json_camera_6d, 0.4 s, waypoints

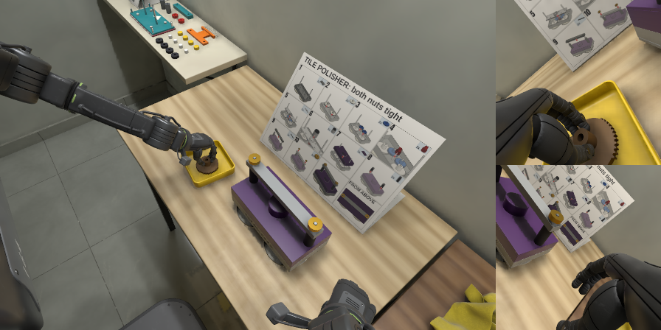R 143 246 508, 0 62 79, 61 -62 49, 42, tips 13 12 104, 20 67 106, 6 67 105, -8 34 56, -18 33 50. L -123 -14 894, 5 62 78, -73 55 -39, 13, tips 13 -25 104, 21 -51 106, 5 -52 105, -9 -36 47, -18 -36 42. Base. Camera 724, 0 -62 -79
{"right": {"position": [0.143, 0.246, 0.508], "rotation": [-0.792, -0.483, 0.375, 0.611, -0.622, 0.489], "gripper": 0.042, "thumb": [0.013, 0.012, 0.104], "index": [0.020, 0.067, 0.106], "middle": [0.006, 0.067, 0.105], "ring": [-0.008, 0.034, 0.056], "little": [-0.018, 0.033, 0.050]}, "left": {"position": [-0.123, -0.014, 0.894], "rotation": [0.678, 0.556, -0.481, -0.734, 0.553, -0.394], "gripper": 0.013, "thumb": [0.013, -0.025, 0.104], "index": [0.021, -0.051, 0.106], "middle": [0.005, -0.052, 0.105], "ring": [-0.009, -0.036, 0.047], "little": [-0.018, -0.036, 0.042]}, "base": [0.000, 0.000, 0.000]}

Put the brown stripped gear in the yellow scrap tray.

{"right": {"position": [0.143, 0.246, 0.508], "rotation": [-0.792, -0.483, 0.374, 0.611, -0.623, 0.489], "gripper": 0.042, "thumb": [0.013, 0.012, 0.104], "index": [0.020, 0.067, 0.106], "middle": [0.006, 0.066, 0.105], "ring": [-0.008, 0.033, 0.056], "little": [-0.018, 0.033, 0.049]}, "left": {"position": [-0.123, -0.014, 0.895], "rotation": [0.678, 0.558, -0.479, -0.734, 0.554, -0.393], "gripper": 0.018, "thumb": [0.013, -0.022, 0.104], "index": [0.021, -0.054, 0.106], "middle": [0.005, -0.055, 0.105], "ring": [-0.009, -0.036, 0.047], "little": [-0.018, -0.036, 0.042]}, "base": [0.000, 0.000, 0.000]}
